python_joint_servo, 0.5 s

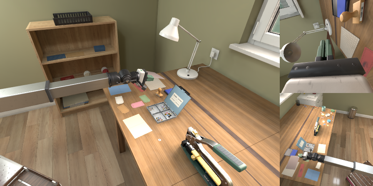R joints -43 90 241 282 8 -17 81, 848 844 875, 68 68 -28, -20 -20 -96, 2. Camera 1104 -20 1403, -29 76 -59, 93 36 0
arm.servo_j([-0.742, 1.578, 0.241, 0.282, 0.145, -0.291, 1.421])
arm.gripper.move(0.002)

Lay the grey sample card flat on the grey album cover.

arm.servo_j([-0.778, 1.542, 0.258, 0.299, -0.099, -0.251, 1.683])
arm.gripper.move(0.000)
